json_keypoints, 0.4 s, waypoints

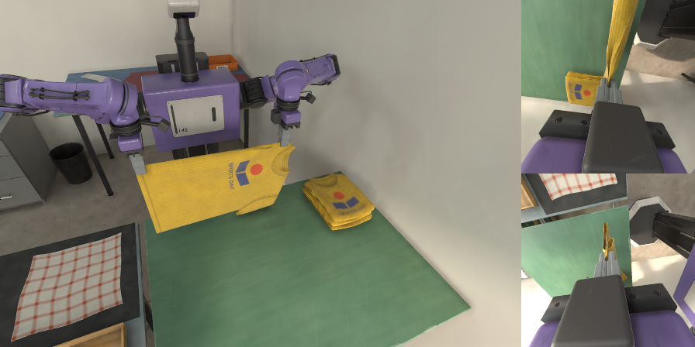R 398 -207 307, -1 0 -100, -100 -1 1, 4. L 395 229 308, -1 0 -100, -100 -1 1, 4. Base. Camera 1051 -118 789, -71 29 -64, 36 93 4
{"right": {"points": [398.4, -206.6, 427.4, 409.6, -207.0, 307.3, 385.7, -207.2, 307.5]}, "left": {"points": [395.6, 229.4, 427.5, 382.3, 229.4, 307.6, 406.7, 229.6, 307.4]}, "base": [0.0, 0.0, 0.000]}

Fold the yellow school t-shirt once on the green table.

{"right": {"points": [450.7, -207.2, 379.4, 461.7, -207.0, 259.4, 440.2, -207.0, 259.4]}, "left": {"points": [448.1, 230.9, 379.3, 437.2, 230.6, 259.3, 458.4, 230.8, 259.3]}, "base": [0.2, 0.0, 0.000]}
